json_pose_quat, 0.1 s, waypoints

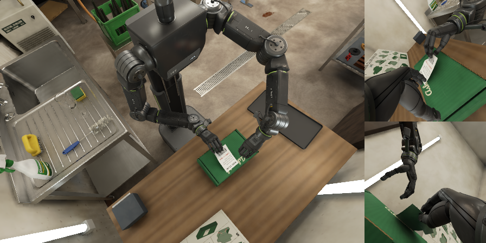R 481 -104 125, 88 -8 -47, 47 -2 88, 0, tips 13 33 104, 18 42 105, 3 43 105, -10 38 102, -23 40 92. L 558 -7 134, 6 3 -100, 8 100 3, 68, tips 12 1 104, 18 -79 105, 3 -80 105, -10 -80 102, -23 -79 90. Base. Camera 584 -332 945, -38 21 -90, 65 75 -10
{"right": {"position": [0.481, -0.104, 0.125], "rotation": [0.386, 0.626, 0.584, 0.343], "gripper": 0.000, "thumb": [0.013, 0.033, 0.104], "index": [0.018, 0.042, 0.105], "middle": [0.003, 0.043, 0.105], "ring": [-0.010, 0.038, 0.102], "little": [-0.023, 0.040, 0.092]}, "left": {"position": [0.558, -0.007, 0.134], "rotation": [0.027, 0.041, 0.999, 0.016], "gripper": 0.068, "thumb": [0.012, 0.001, 0.104], "index": [0.018, -0.079, 0.105], "middle": [0.003, -0.080, 0.105], "ring": [-0.010, -0.080, 0.102], "little": [-0.023, -0.079, 0.090]}, "base": [0.000, 0.000, 0.000]}

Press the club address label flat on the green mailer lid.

{"right": {"position": [0.472, -0.103, 0.101], "rotation": [0.386, 0.626, 0.585, 0.342], "thumb": [0.014, 0.042, 0.101], "index": [0.017, 0.037, 0.104], "middle": [0.004, 0.041, 0.104], "little": [-0.023, 0.041, 0.092]}, "left": {"position": [0.558, -0.018, 0.126], "rotation": [0.029, 0.042, 0.999, 0.014], "thumb": [0.012, 0.002, 0.104], "ring": [-0.010, -0.079, 0.102], "little": [-0.023, -0.081, 0.090]}, "base": [0.000, 0.001, 0.000]}
